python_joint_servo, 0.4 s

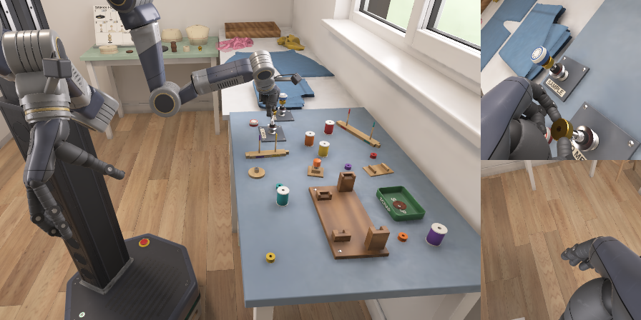R joints -76 39 86 141 -54 -97 63, 347 -274 254, 52 20 -83, -15 -94 -32, 96, tips 15 -12 123, 21 106 124, 4 106 125, -13 107 122, -28 104 102. L joints 2 17 25 88 -41 -88 64, 409 454 82, 0 -1 -100, 10 -100 0, 11, tips 17 -29 107, 17 -64 108, 6 -45 63, -10 -42 56, -22 -42 51. Torso joints 652. Base. Camera 713 -522 591, -33 75 -57, 92 40 -1
right.servo_j([-1.330, 0.679, 1.504, 2.452, -0.951, -1.697, 1.107])
right.gripper.move(0.096)
right.move_thumb(0.015, -0.012, 0.123)
right.move_index(0.021, 0.106, 0.124)
right.move_middle(0.004, 0.106, 0.125)
right.move_ring(-0.013, 0.107, 0.122)
right.move_little(-0.028, 0.104, 0.102)
left.servo_j([0.031, 0.299, 0.442, 1.542, -0.717, -1.542, 1.117])
left.gripper.move(0.011)
left.move_thumb(0.017, -0.029, 0.107)
left.move_index(0.017, -0.064, 0.108)
left.move_middle(0.006, -0.045, 0.063)
left.move_ring(-0.010, -0.042, 0.056)
left.move_little(-0.022, -0.042, 0.051)
torso.move(0.652)
base.move(0.000, 0.000, 0.000)

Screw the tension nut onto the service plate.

left.servo_j([0.028, 0.289, 0.445, 1.493, -0.722, -1.511, 1.177])
left.gripper.move(0.000)
left.move_thumb(0.018, -0.039, 0.102)
left.move_index(0.020, -0.051, 0.102)
left.move_ring(-0.011, -0.042, 0.056)
left.move_little(-0.021, -0.041, 0.052)
